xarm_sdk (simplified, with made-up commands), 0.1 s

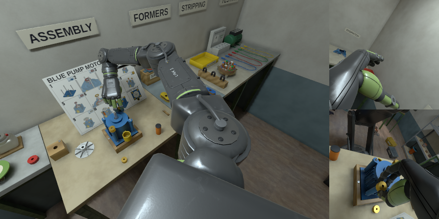R 446 -417 960, -4 6 -100, -58 81 8, 13, tips 13 33 123, 26 62 126, 4 61 125, -10 41 58, -21 40 53. L 433 334 1412, 95 -26 -16, -30 -91 -29, 96, tips 15 12 123, 21 -106 124, 4 -106 125, -13 -107 122, -28 -104 102. Base. Head -65 45. Camera 57 -74 1428, 30 -64 -71, -91 -43 0
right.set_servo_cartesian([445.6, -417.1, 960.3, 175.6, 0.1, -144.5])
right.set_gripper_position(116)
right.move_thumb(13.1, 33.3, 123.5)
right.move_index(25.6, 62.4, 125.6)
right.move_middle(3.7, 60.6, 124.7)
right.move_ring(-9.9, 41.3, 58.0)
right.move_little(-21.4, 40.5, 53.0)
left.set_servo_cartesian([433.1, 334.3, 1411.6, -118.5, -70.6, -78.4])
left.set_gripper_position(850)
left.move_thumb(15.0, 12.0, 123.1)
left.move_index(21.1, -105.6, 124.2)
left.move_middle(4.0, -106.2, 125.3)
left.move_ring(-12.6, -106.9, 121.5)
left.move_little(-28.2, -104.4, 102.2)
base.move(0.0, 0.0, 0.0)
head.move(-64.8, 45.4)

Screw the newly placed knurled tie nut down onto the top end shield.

right.set_servo_cartesian([445.0, -416.2, 960.0, 175.5, 0.0, -149.5])
right.set_gripper_position(0)
right.move_thumb(20.2, 58.4, 113.5)
right.move_index(21.6, 46.4, 119.6)
right.move_middle(5.7, 48.6, 119.7)
right.move_ring(-9.9, 42.3, 56.0)
right.move_little(-21.3, 41.4, 51.6)
left.set_servo_cartesian([433.2, 334.5, 1411.5, -118.4, -70.7, -78.4])
base.move(-0.1, -0.1, 0.0)
